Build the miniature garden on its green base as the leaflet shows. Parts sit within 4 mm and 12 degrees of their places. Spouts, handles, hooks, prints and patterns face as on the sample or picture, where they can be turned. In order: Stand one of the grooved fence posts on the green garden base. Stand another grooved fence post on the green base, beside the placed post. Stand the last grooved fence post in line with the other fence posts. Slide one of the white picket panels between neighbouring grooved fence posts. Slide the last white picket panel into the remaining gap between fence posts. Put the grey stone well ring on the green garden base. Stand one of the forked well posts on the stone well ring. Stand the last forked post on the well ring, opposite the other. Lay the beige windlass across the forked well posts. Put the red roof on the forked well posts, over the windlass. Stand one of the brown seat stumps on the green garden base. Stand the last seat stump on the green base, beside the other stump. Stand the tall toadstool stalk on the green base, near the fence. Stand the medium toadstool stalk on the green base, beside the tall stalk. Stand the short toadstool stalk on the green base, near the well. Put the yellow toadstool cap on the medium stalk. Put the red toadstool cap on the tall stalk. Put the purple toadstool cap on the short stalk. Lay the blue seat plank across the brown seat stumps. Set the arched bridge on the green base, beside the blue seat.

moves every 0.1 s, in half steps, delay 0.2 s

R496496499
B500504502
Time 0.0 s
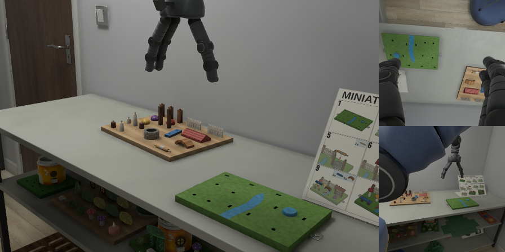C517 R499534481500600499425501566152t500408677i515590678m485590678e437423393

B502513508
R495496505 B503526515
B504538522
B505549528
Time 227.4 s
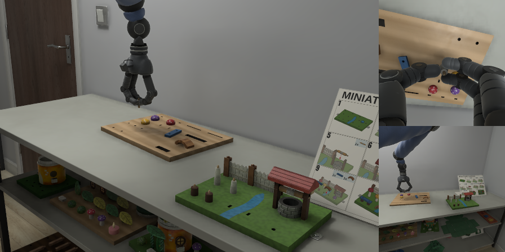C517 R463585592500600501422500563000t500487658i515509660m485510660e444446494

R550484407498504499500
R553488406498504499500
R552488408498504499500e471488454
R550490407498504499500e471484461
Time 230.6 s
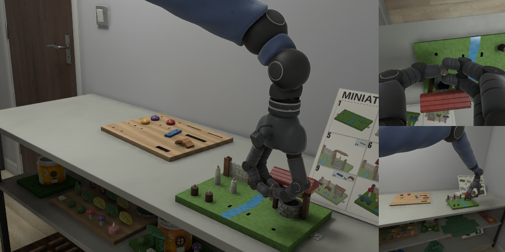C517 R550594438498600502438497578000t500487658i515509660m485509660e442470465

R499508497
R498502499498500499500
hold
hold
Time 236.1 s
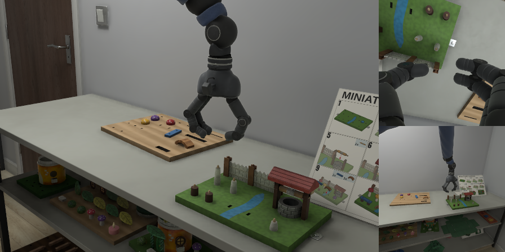C517 R520579501501600499411501546045t500465659i515533660m485533660e426435470

R448492601502482501500
R449494600500480500500
R449498600500480500500
R450498601502480501500
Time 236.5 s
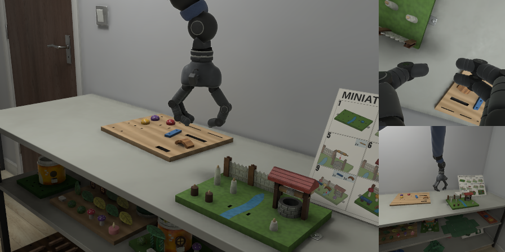C517 R509579523501600499405501532045t500465659i515533660m485533660e426431475

R448498601502480501500
R449498600502480501500e521502540
R449500600502482501500
R449500600502482501500
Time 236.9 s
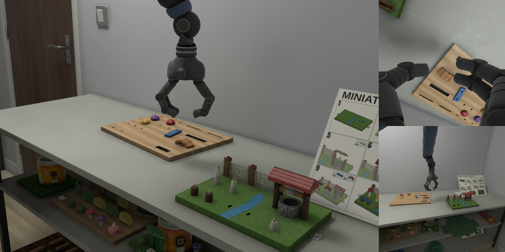C517 R499579545501600499402501517045t500465659i515533660m485533660e429430483

R449502600502480501500
R449502600502480501500
R447504599500480500500e525506562
R449506600500480500500e524506568
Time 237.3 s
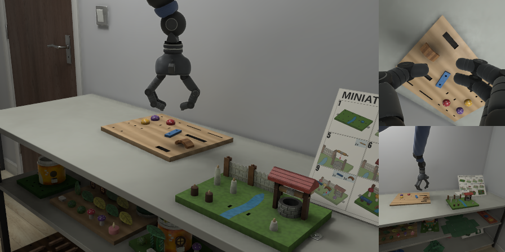C517 R488580567501600499400501503045t500465659i515533660m485533660e433430493

R448508601502482501500e524508568
R449510600502482501500e522508572
R450512598503480499500e521510576
R451518596503480499500e520512580
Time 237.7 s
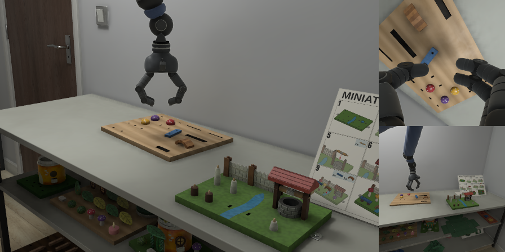C517 R477583589501600498401501489045t500465659i515533660m485533660e437430510

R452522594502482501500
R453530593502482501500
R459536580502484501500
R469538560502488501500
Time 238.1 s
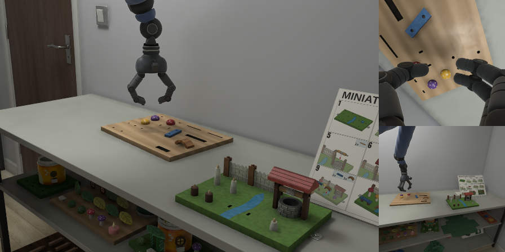C517 R467589610501600498403501474045t500465659i515533660m485533660e440431529

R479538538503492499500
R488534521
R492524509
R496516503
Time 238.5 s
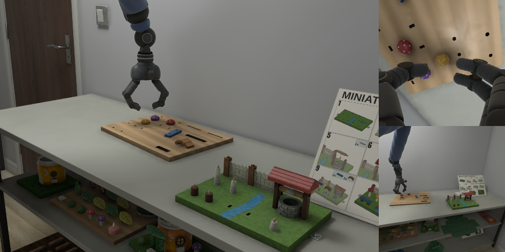C517 R462598620501600498405501468045t500465659i515533660m485533660e442436541

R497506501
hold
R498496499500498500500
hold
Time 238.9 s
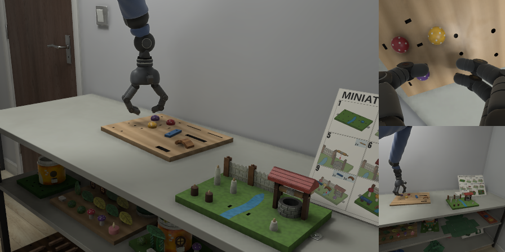C517 R462600621501600499405501468045t500465659i515533660m485533660e443437542

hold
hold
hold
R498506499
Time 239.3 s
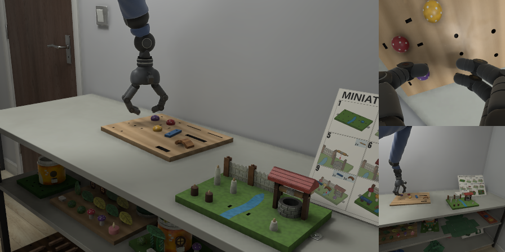C517 R462600621501600499405501467045t500465659i515533660m485533660e443437542

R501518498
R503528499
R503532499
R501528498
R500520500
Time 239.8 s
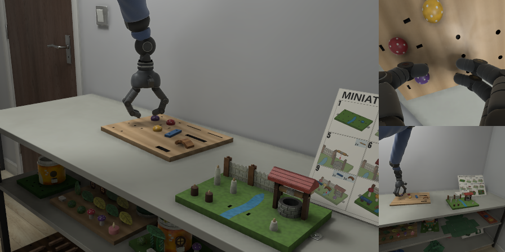C517 R463605620501600498405500467045t500465659i515533660m485533660e445441545

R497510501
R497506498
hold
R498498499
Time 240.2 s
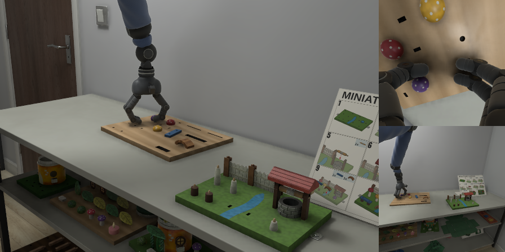C517 R463610620501600499405501467045t500465659i515533660m485533660e447443546

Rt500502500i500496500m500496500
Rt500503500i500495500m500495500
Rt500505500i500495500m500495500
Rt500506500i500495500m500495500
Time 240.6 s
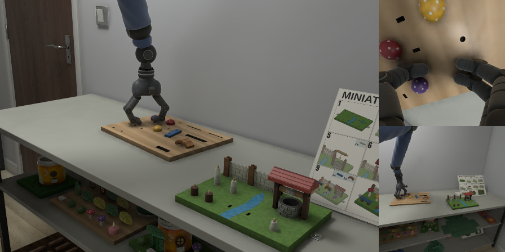C517 R463610620501600499405501467043t500466659i515532660m485532660e447444546

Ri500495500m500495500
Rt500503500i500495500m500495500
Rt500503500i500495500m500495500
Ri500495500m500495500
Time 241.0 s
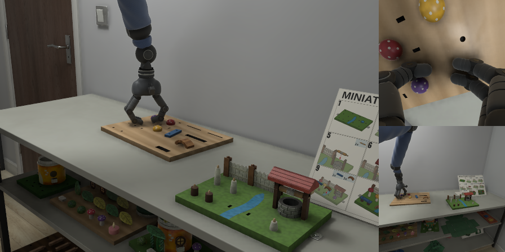C517 R463610620501600499405501467031t500472659i515526660m485525660e447444546

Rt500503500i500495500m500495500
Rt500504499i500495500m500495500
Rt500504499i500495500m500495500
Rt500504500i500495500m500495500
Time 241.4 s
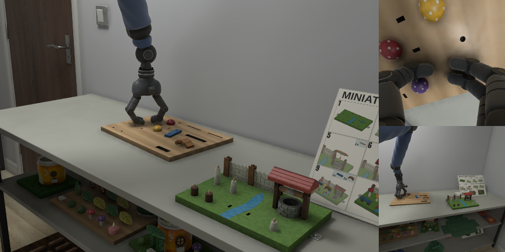C517 R463610620501600499405501467022t500475659i515520660m485520660e447444546

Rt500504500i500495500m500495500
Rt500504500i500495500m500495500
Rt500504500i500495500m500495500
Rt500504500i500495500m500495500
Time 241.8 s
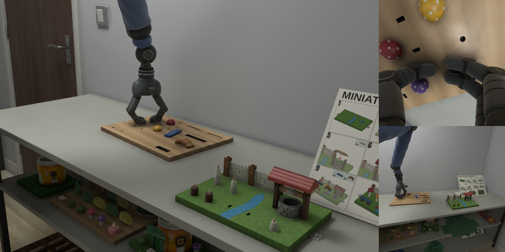C517 R463610620501600499405501467012t500480659i515514660m485514660e447444546

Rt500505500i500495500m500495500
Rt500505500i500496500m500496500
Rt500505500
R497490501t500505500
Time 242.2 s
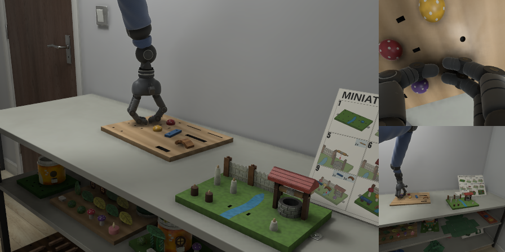C517 R463610620501600499405501467001t500485659i515509660m485508660e447444546

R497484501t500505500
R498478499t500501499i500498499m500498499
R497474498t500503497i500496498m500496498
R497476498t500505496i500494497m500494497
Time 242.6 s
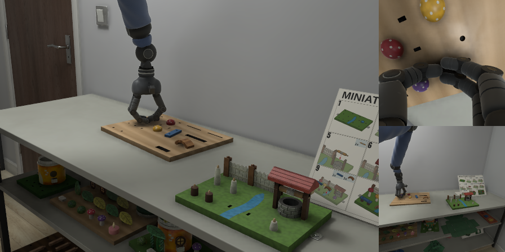C517 R463609621501600499405501467000t500491659i515507660m485507660e446442545

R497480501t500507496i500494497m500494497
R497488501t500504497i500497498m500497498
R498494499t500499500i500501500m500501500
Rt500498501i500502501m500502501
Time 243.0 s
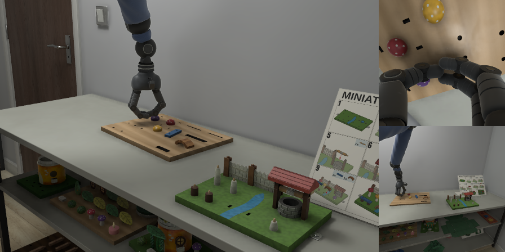C517 R463604621501600499405501467000t500492657i515504659m485504659e445440544

Rt500499501i500501501m500501501
hold
R501490494500502500500t500494501i500507501m500507501
R506486485t500484502i500519501m500519501
R514484471500502500500t500477500i500524500m500524500e500498479
R520486461500504500500t500480500i500521500m500521500
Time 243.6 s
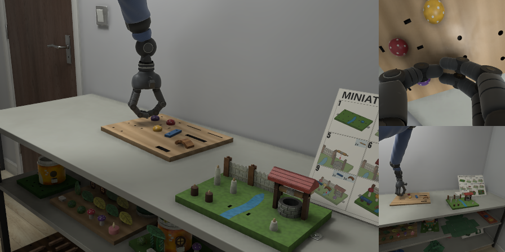C517 R464603620501600499405501468000t500488658i515508660m485508660e445440542

R525488452500506500500i500513500m500513500
R529490445500506500500
R527492448
R522492457499504497500
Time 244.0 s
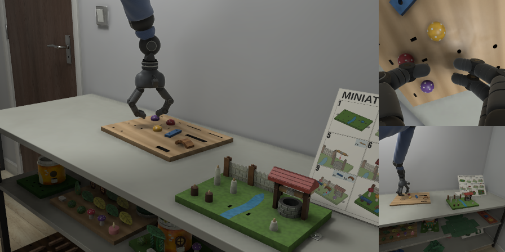C517 R469601611501600499404500471043t500466659i515531660m485531660e445439532

R519492467499504497500
R513494473
R508496482500502500500
R504496489
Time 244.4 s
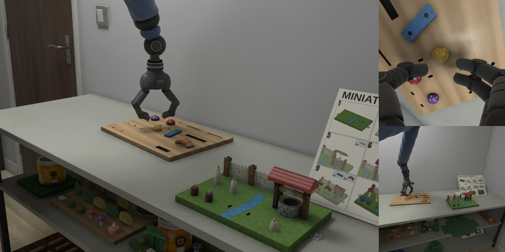C517 R474600602501600499404501474045t500465659i515533660m485533660e445439525

R501496494
hold
hold
hold
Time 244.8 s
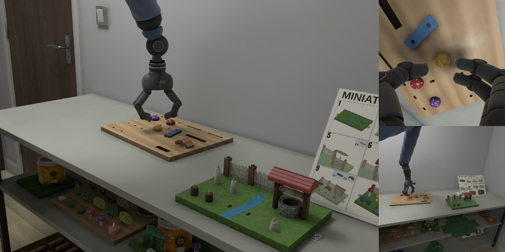C517 R476600600501600499403501474045t500465659i515533660m485533660e445439523

R497506501
R497516501
R498528499
R498532499
R498528499
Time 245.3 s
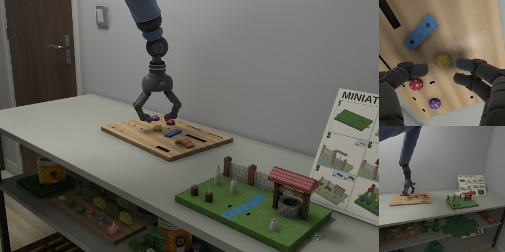C517 R476603600501600499403501474045t500465659i515533660m485533660e446441525

R498520499
R497510498
R497506498
hold
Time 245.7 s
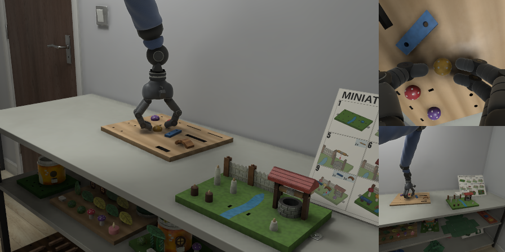C517 R476609600501600499403501474045t500465659i515533660m485533660e448445526

hold
Rt500503500i500495500m500496500
Rm500495500
Rt500503500i500495500m500495500
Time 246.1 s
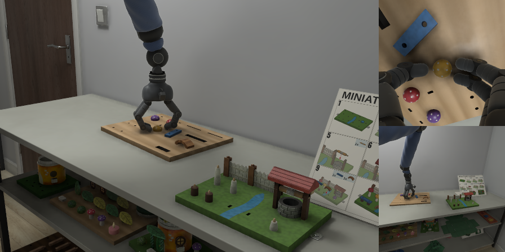C517 R476610600501600499403501474045t500465659i515533660m485533660e448445526

Rt500506500i500495500m500495500
Ri500495500m500495500
Ri500495500m500495500
Rt500503500i500495500m500495500
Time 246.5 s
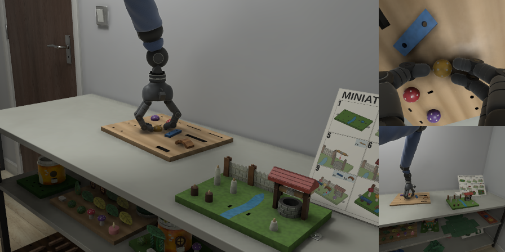C517 R476610600501600499403501474034t500470659i515526660m485527660e448445526

Rt500503500i500495500m500495500
Rt500503500i500495500m500495500
Rt500499500i500499500m500495500
Rt500502498i500498498m500498498
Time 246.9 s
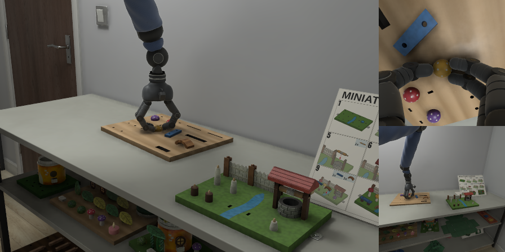C517 R476610600501600499403501474025t500474659i515521661m485521660e448445526

Rt500506496i500496497m500496497
Rt500508496i500495497m500496497
R497490501t500506497i500496498m500497498
R497484501t500506498i500494498m500495498e496494507
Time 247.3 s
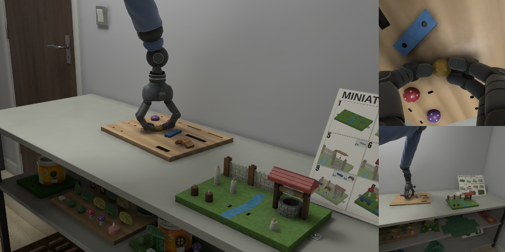C517 R476610600501600499403501474023t500474658i515520660m485520660e448445526

R497478498e494490506
R497474498m500494498e496492500
R498474499t500506498e497496496
R498478499t500507498m500494497
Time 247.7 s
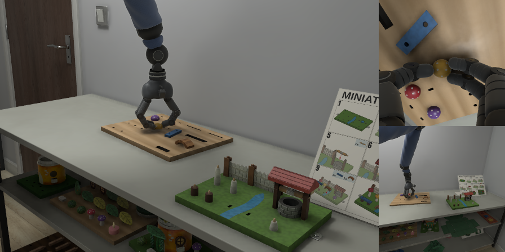C517 R476607600501600499403501474023t500475658i515520660m485520660e447442526

Ri500493497
hold
Rm500493497
hold
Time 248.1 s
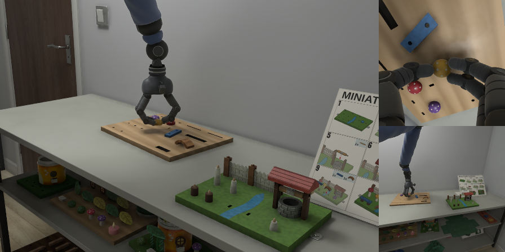C517 R476604600501600499403501474023t500475658i515520661m485520660e446441525

R499494497
R502486488t500508497m500493496
R508476477i500492496
R517474457
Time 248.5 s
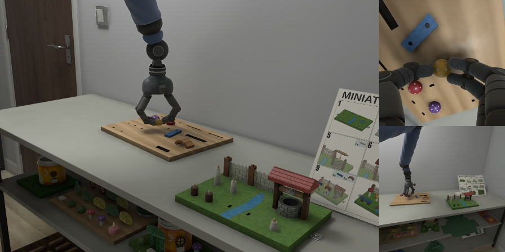C517 R476603599501600499403501474023t500475658i515520661m485520660e446440524

R526476437m500492496
R534478418499498502500
R541480406
R544482401e486492444
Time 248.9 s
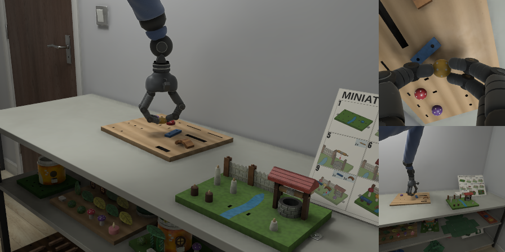C517 R482599586501600499403500474023t500475658i515520661m485520660e443438512

R545482399498498499500
R545484399
R544486401
R545486399
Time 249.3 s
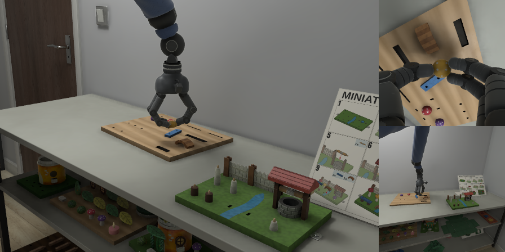C517 R492596565500600499404500473023t500475658i515520661m485520660e439436499

R545488399498498499500
R545488399e490498476
R545488399498498499500e492500482
R545488399e495504481
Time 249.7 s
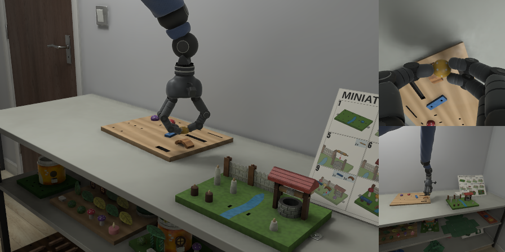C517 R502594543500600499404500472023t500475658i515520661m485520660e435434491

R545490399e499508481
R545488399500498500500
R545490399
R545490399
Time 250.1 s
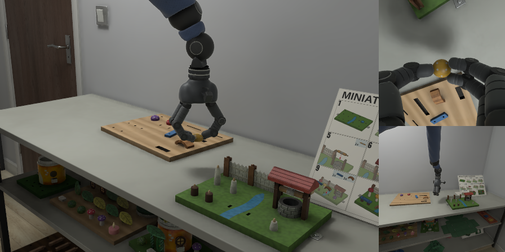C517 R513592521500600499404499471023t500475658i515520661m485520660e432433486

R545488399498498499500
R543488398
R543488403
R538490411498500499500
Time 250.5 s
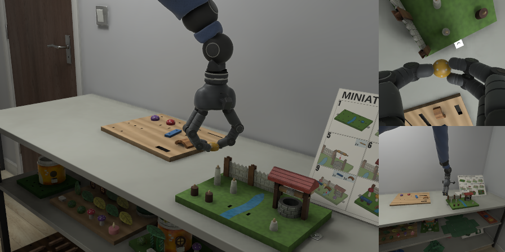C517 R523590499499600499405499470023t500475658i515520661m485520660e432435482

R533492425
R523494442
R517492457498498499500
R510492469
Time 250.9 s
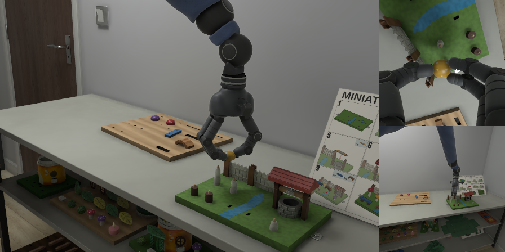C517 R531589483499600499405499470023t500475658i515520661m485520660e434438480

R506494481
R500496491
hold
hold
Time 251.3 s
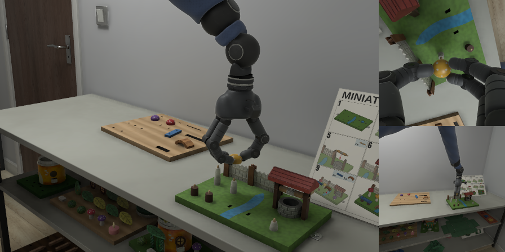C517 R533589478499600498405499469023t500475658i515520661m485520660e434439480

R498504499
R498512499
R498520499
R498524499
R498526499
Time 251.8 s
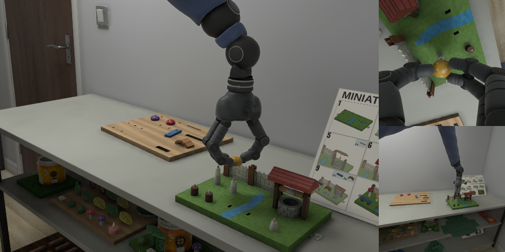C517 R533591478499600498405499469023t500475658i515520661m485520660e435441480

R497524501
R496518500
R496512500
R498508499
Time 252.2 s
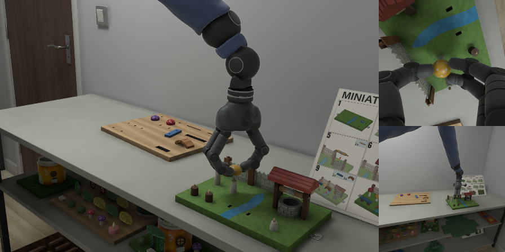C517 R533597478499600498405498469023t500475658i515520661m485520660e437445479

R498506499
R498504499
R498504499
hold
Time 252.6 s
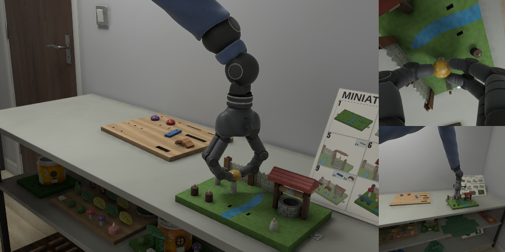C517 R533600478499600498405498469023t500475658i515520661m485520660e438446479

hold
hold
R496498500t500511496i500488494m500488494
R496502500501500498500t500514494i500486492m500487492
R497506501503500495500t500515494i500485492m500486492
